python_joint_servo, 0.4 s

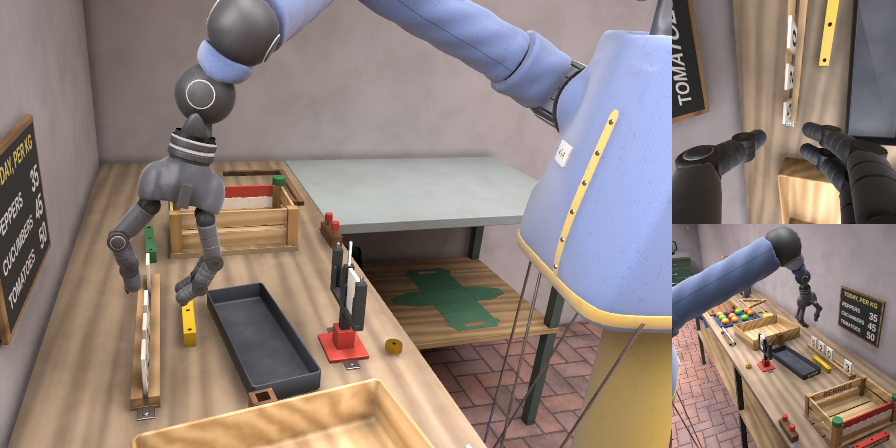R joints 117 -1 -114 82 -58 17 -15, 848 247 181, 24 15 -96, -95 -19 -26, 45, tips 0 -34 176, 15 33 178, -15 33 178. Torso joints 647. Base. Camera 681 945 560, -9 -92 -38, -100 8 6
arm.servo_j([2.040, -0.025, -1.995, 1.432, -1.016, 0.292, -0.258])
arm.gripper.move(0.045)
arm.move_thumb(0.000, -0.034, 0.176)
arm.move_index(0.015, 0.033, 0.178)
arm.move_middle(-0.015, 0.033, 0.178)
torso.move(0.647)
base.move(0.000, 0.000, 0.000)

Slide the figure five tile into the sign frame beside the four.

arm.servo_j([1.986, -0.062, -2.042, 1.363, -0.980, 0.273, -0.285])
torso.move(0.648)
